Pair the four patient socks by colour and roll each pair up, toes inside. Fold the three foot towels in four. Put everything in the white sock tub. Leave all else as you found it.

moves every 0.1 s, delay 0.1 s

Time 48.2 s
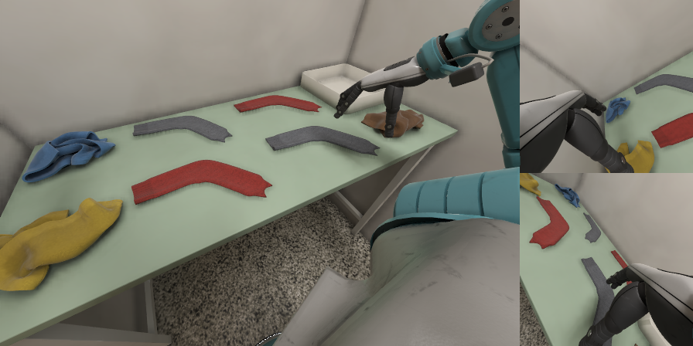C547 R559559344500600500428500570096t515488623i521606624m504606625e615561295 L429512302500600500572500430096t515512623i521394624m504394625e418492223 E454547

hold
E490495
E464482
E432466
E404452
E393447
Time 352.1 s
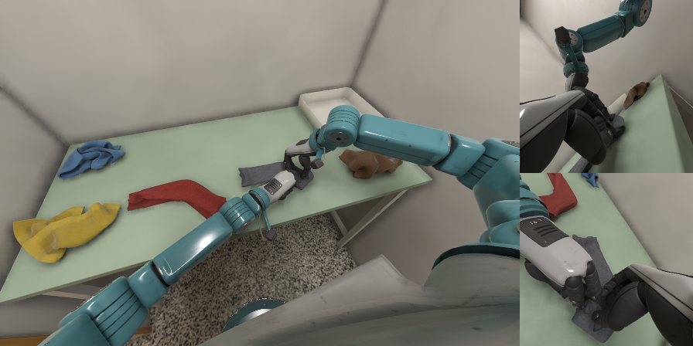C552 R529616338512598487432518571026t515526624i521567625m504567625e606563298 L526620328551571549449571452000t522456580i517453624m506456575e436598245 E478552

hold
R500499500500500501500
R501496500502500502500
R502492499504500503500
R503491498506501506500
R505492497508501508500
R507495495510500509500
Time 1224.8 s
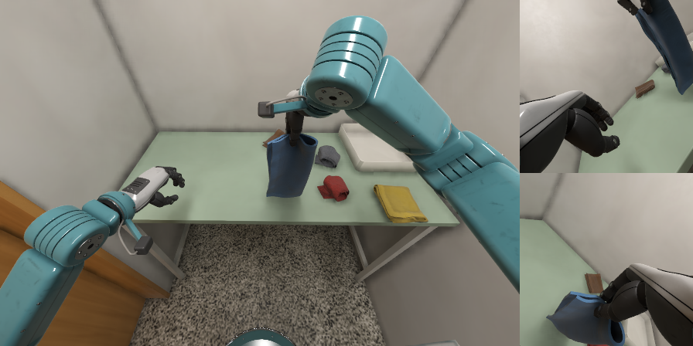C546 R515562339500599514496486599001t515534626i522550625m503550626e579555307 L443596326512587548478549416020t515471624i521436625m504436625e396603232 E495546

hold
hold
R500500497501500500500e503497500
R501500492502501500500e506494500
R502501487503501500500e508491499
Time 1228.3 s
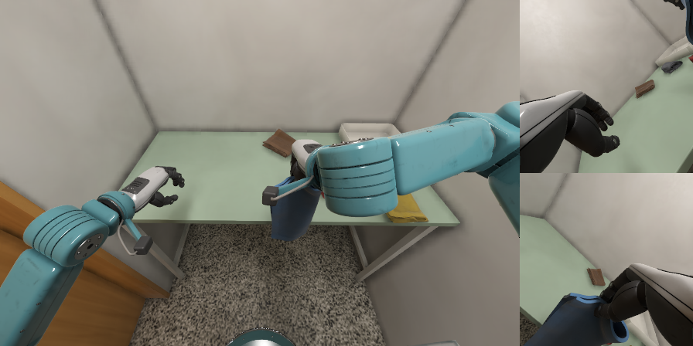C547 R519577318500597524499476597001t515534626i522550625m503550626e589542302 L444596324512587548478549416020t515471624i521436625m504436625e396603230 E495546

hold
hold
hold
hold
hold
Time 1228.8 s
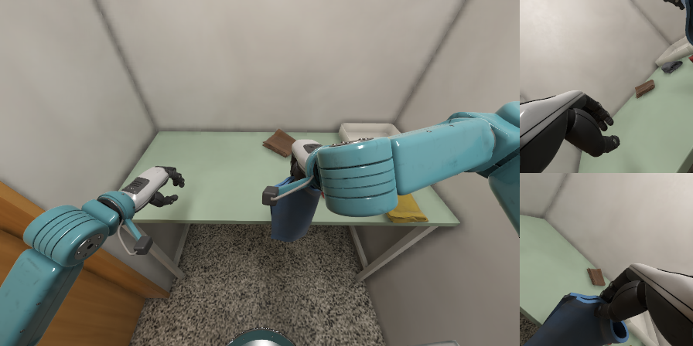C547 R519577318500597524499476597001t515534626i522550625m503550626e589542302 L444596324512587548478549416020t515471624i521436625m504436625e396603230 E495546

hold
R500503501e500498499
R501507503499500500500e502496498
R501511506498500500500e505495498
R502514509497500500500e504499497
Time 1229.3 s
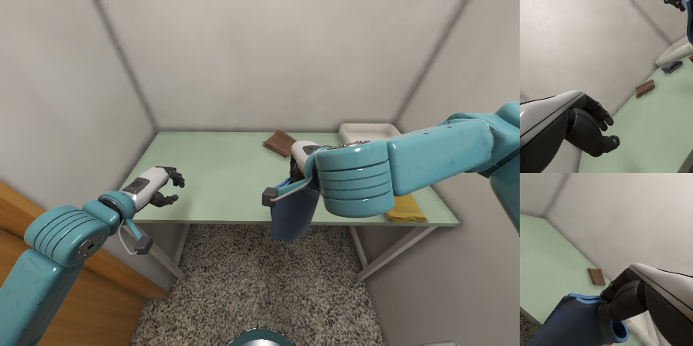C546 R517579321500597524499476597001t515534626i522550625m503550626e589541305 L443596326512587548478550416020t515471624i521436625m504436625e396603231 E495546

R501511513e505502497
R500507515497500500500e505502498
R500504519
R500502522498500500500
R501502524498500500500
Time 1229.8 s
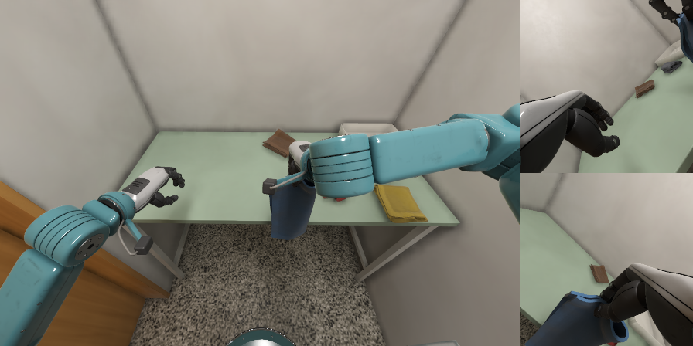C546 R518583328500598519499481598001t515534626i522550625m503550626e591541304 L443596326512587548478549416020t515471624i521436625m504436625e395603232 E495546

R500502524497500501500
R500502523
R500503523498500500500
R500505522498500500500
R500506520497500500500
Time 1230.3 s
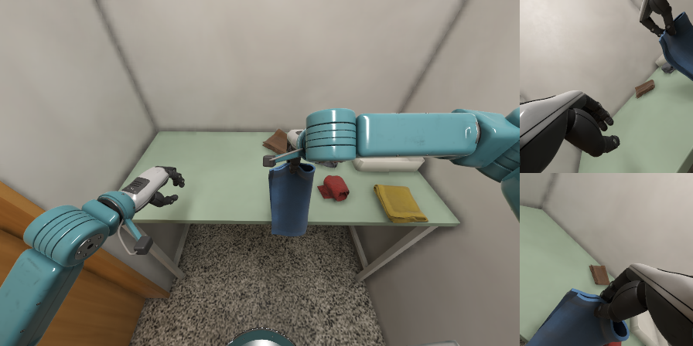C547 R519585338500599514499486599001t515534626i522550625m503550626e593542301 L444596324512587548478549416020t515471624i521436625m504436625e397603230 E495546

R500508519497500500500
R500510520498500500500
R500512520498500500500
R500513519498500500500
R500513517498500500500
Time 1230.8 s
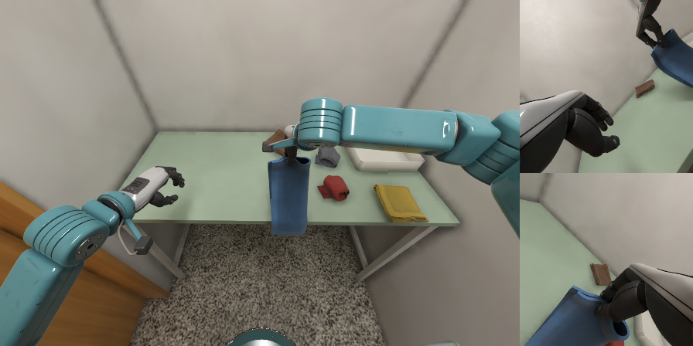C547 R519589348500600509499491600001t515534626i522550625m503550626e591545301 L444596324512587548478549416020t515471624i521436625m504436625e397603230 E495546

R500513517
R500514517
R500514517
R500514516500500500500
R500514516
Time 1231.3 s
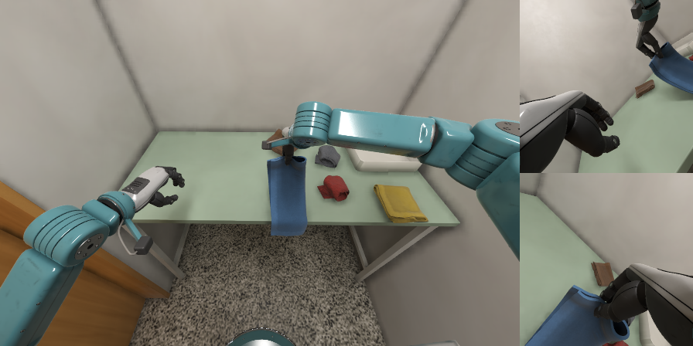C547 R519597357500600507499493600001t515534626i522549625m503550626e588548302 L444596324512587548478549416020t515471624i521436625m504436625e397603230 E495546

R501515516
R500515515
R500515513
R500513512
R500510509
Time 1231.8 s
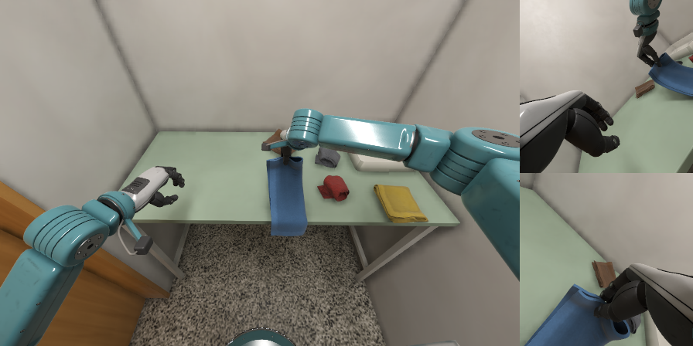C547 R519605365500600507499493600001t515534626i522549625m503550626e585552303 L444596324512587548478549416020t515471624i521436625m504436625e397603230 E495546

R500507506
R500504503
hold
hold
hold
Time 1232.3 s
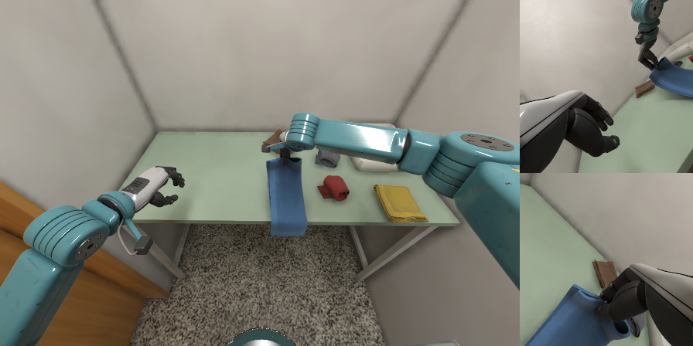C547 R519608368500600507499493600001t515534626i522549625m503550626e583554304 L444596324512587548478549416020t515471624i521436625m504436625e397603230 E495546

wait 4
R500500503
R500500507e497496501
R500500511
R500500514
R500501516
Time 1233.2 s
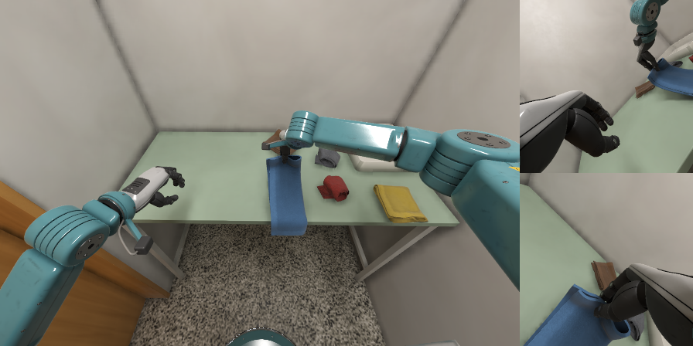C546 R517608374500600507499493600001t515534626i522549625m503550626e580553307 L443596326512587548478549416020t515471624i521436625m504436625e396603231 E495546

R500501516500500501500
R500501512
R500500508
R500500505
R500500502
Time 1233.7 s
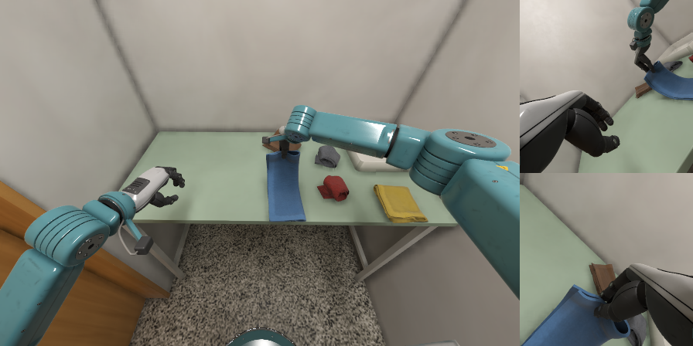C546 R517608381499600507499493600001t515534626i522549625m503550626e576554308 L443596326512587548478549416020t515471624i521436625m504436625e396603231 E495546

hold
hold
hold
hold
R500500497501500500500
R500501494503500500500
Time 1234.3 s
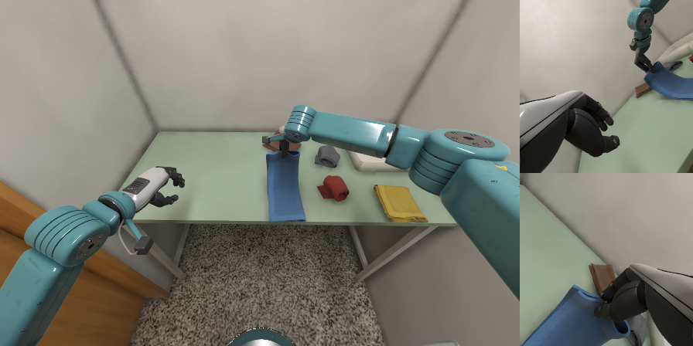C546 R517608381499600507499493600001t515534626i522549625m503550626e576554308 L443596326512587548478549416020t515471624i521436625m504436625e396603231 E495546

R501502491506500499500
R501503488508500499500
R500503485509500500500
R500505483509500500500e512505495
R500506482509500499500
